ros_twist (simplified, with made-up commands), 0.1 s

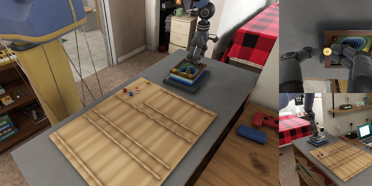R 852 200 938, 0 1 -100, -28 -96 -1, 24, tips 0 -24 159, 15 23 160, -15 22 160. Camera 953 -728 1438, -35 69 -63, 91 42 -4

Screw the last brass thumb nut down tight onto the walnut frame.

twist: {linear: {x: -0.006, y: -0.001, z: 0.003}, angular: {x: -0.03, y: -0.03, z: 1.86}}
gripper: {position: 0.024}
thumb: {thumb_x: 0.000, thumb_y: 0.000, thumb_z: 0.000}
index: {index_x: 0.000, index_y: 0.000, index_z: 0.000}
middle: {middle_x: 0.000, middle_y: 0.000, middle_z: 0.000}
